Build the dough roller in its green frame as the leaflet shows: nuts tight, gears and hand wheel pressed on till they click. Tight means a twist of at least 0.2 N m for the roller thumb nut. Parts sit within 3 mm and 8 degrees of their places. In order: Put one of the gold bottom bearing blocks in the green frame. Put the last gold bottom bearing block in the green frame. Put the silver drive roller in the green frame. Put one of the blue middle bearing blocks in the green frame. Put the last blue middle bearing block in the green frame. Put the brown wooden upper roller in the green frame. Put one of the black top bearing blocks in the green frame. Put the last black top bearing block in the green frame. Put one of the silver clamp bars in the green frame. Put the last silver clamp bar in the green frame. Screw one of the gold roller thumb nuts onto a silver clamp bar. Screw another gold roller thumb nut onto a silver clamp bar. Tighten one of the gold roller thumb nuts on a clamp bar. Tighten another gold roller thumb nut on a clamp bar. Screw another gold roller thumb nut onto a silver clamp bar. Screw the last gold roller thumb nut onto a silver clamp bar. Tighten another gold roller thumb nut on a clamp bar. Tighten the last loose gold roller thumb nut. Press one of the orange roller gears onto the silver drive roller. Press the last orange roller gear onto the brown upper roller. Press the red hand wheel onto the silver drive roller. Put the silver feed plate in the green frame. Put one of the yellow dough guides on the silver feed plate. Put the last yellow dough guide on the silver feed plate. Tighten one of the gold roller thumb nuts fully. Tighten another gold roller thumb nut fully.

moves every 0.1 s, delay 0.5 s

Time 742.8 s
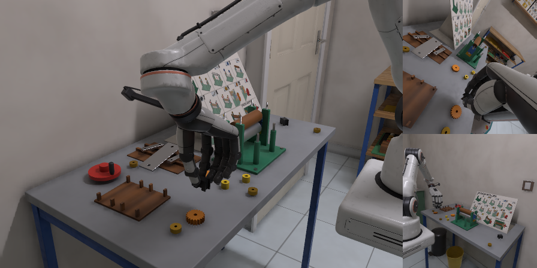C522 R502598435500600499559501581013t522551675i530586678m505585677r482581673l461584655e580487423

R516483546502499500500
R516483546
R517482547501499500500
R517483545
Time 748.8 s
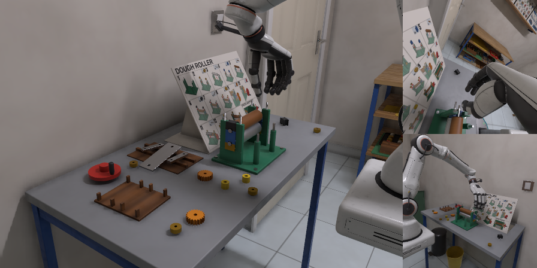C522 R557579541502600498580500559027t521543676i530591678m506592678r482592673l461594655e603479453

R529531535502510500500
R528529534502510501500
R525526529502509501500
R518519521502506500500
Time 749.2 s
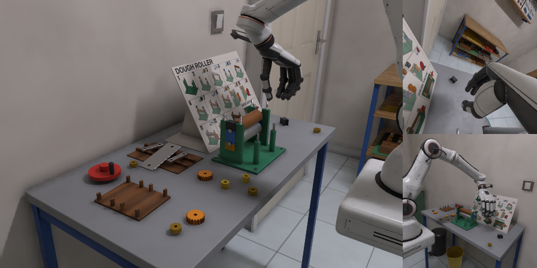C522 R570589558501600498588500547027t521543676i530591678m506592678r482592673l461594655e600483464

R511511512501503500500
R506505506501502500500
hold
R500500500
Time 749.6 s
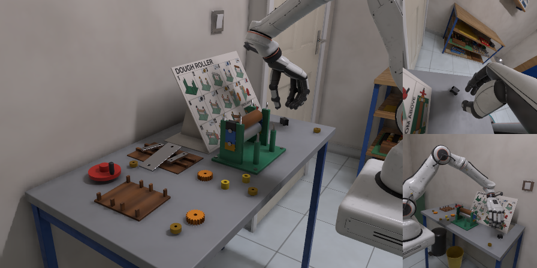C522 R582602572500600499594501533027t521543676i530591678m506592678r482592673l461594655e599491477

hold
hold
hold
hold
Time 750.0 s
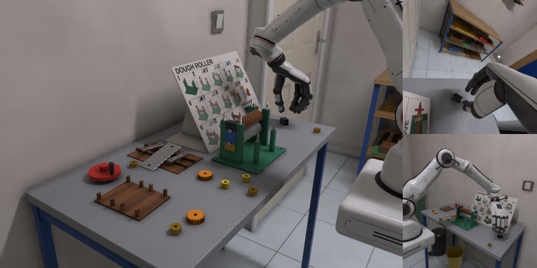C522 R585605576499600499596501530027t521543676i530591678m506592678r482592673l461594655e599493481

hold
R501499498
hold
hold
R500499499
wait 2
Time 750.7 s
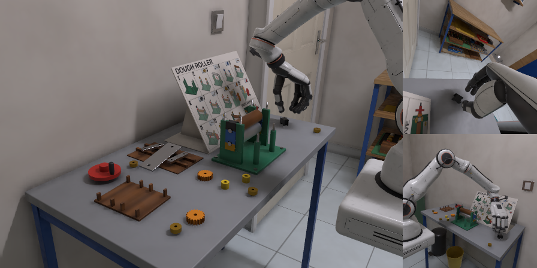C522 R585606576500600500595500530027t521543676i530591678m506592678r482592673l461594655e599493481

R499503503
R498509509
R497514511
R498517509
R499517504
R500516501i500499500m500499500r500497500l500499500
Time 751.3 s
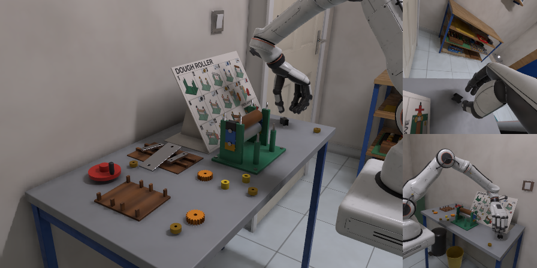C522 R585606577500600500595500530027t521543676i530591678m506592678r482592673l461594655e599494481

R500510499t500504500i500496500m500495500r500494500l500496500
Ri500496500
R501499499i500495500m500495500r500494500l500496500
Rt500503500i500495500m500495500l500496500
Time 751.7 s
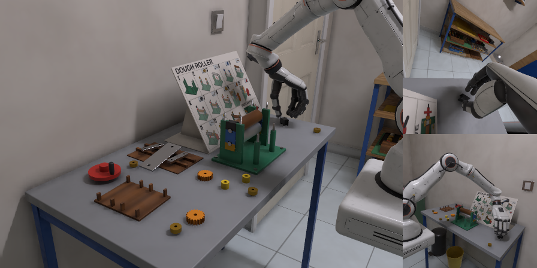C522 R584614581500600499595500530027t521543676i530591678m506592678r482592673l461594655e596499486

Rl500496500
Ri500499500m500500499r500497500l500495500
Rt501515495i499493497m500497498
Rt503527490i499487495m500494497
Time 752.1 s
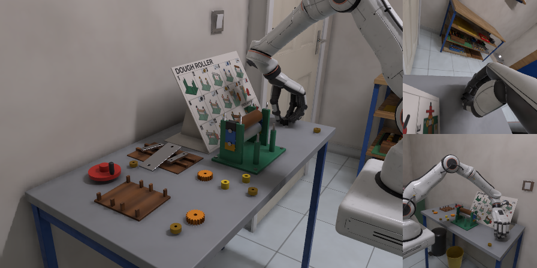C522 R584617581500600500595500530019t521546676i530587678m506587678r482585673l461590655e596500487

R500499499i499486494
R499492498t503525491i499484494m500491497r500499500l500498500
R498483495500499500500i499483494
R491477484500495500500
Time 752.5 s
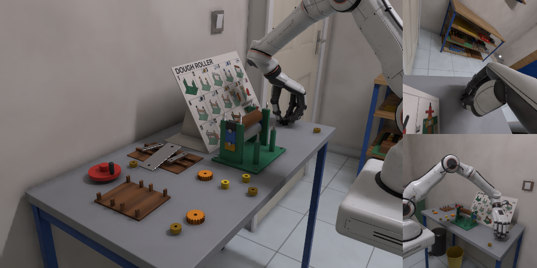C522 R584617581500600500595500530016t521548676i530584678m506585677r482581673l461584655e596500487

R482475471500490500500
R476473463500487500500t502523492i499485495
R476473461500486500500t502522492
R475473460500486500500t502521493i499486495m501492497
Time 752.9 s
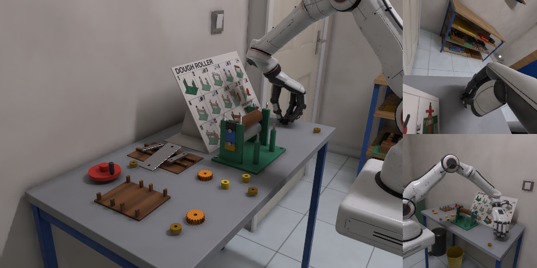C522 R583613580500600500595500530013t522550675i530585678m505585678r482580673l461582655e596498486

R475473459499486500500t502520494m501493497
R475473460499486500500t502519494
R475473461499486500500i499487496
R475473461499486500500t501518494
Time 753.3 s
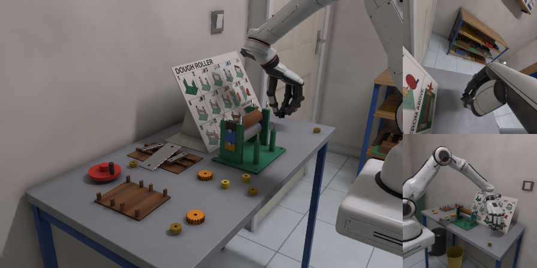C522 R574602566500600500588500547013t522550675i530585678m505585678r482580673l461582655e598488471

R475473461498486501500t501517494i499488496
R476473462498486501500
R477475463499487500500t501516495m500494497
R484486473499491500500
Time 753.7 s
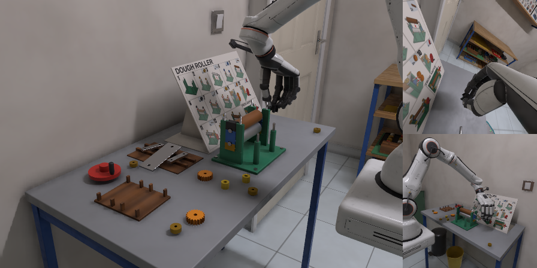C522 R562591549500600501576499565014t522550676i530585678m506585678r482580673l461582655e603480456

R491499486498495501500t501517494
R496505495498497501500
R499504498
R500501499t502519494i500487496m500493497
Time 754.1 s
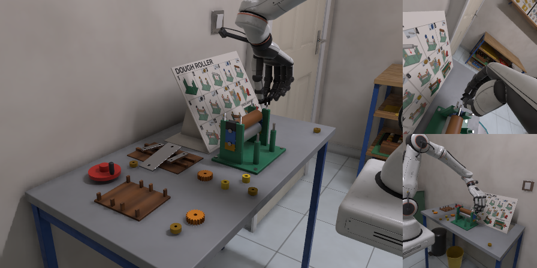C522 R551579533500600501561499579014t521549676i529584678m506584678r482580673l461582655e610475444

Rt502520493
hold
hold
Rt501519494
